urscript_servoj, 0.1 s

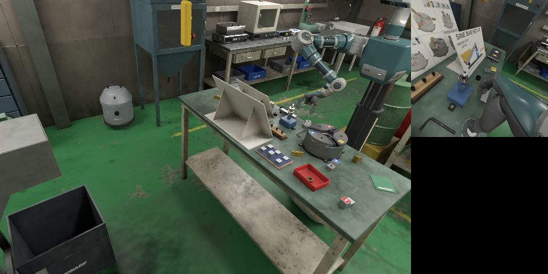R joints 94 24 -130 130 -123 99 18, 395 -123 938, 32 6 -95, 18 -98 0, 70, tips 15 4 124, 23 89 126, 6 89 125, -10 41 64, -21 39 59. Torso joints 781. Base. Camera 1586 724 1618, -42 -70 -58, -88 47 6
servoj([1.6383, 0.4262, -2.2661, 2.2643, -2.1407, 1.7296, 0.3187])
rq_move(68)
set_thumb([0.015, 0.004, 0.124])
set_index([0.023, 0.089, 0.126])
set_middle([0.006, 0.089, 0.125])
set_ring([-0.010, 0.041, 0.064])
set_little([-0.021, 0.039, 0.059])
set_torso([0.781])
set_base([0.000, 0.000, 0.0000])

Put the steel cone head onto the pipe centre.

servoj([1.4860, 0.3116, -2.3615, 2.3218, -2.3576, 1.8523, 0.5915])
set_ring([-0.010, 0.041, 0.066])
